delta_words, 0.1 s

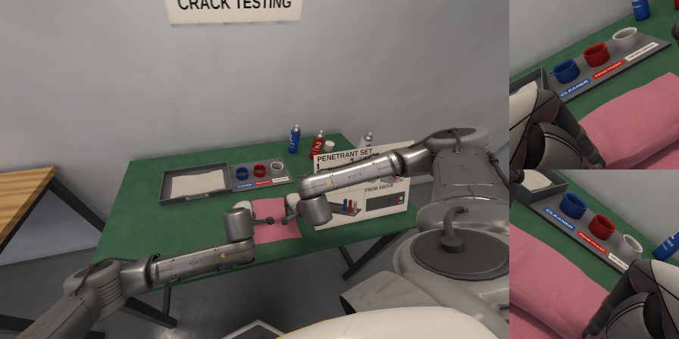R 135 647 403, -1 100 3, -18 -3 98, 0, tips 17 41 135, 18 54 135, 7 48 68, -11 47 60. L -11 648 376, 18 98 5, 18 1 -98, 0, tips 17 -42 135, 18 -56 136, 7 -48 68, -11 -47 60. Base. Head -22 44. Camera 684, 0 70 72, 100 0 0

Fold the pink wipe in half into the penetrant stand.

R down 9 near 2 tipnear 1 open 6t497486499i499518500m500498508r500497507 L down 10 near 2 tipaway 0 open 6t497514498i499482500m500501509r500503507 B500500500
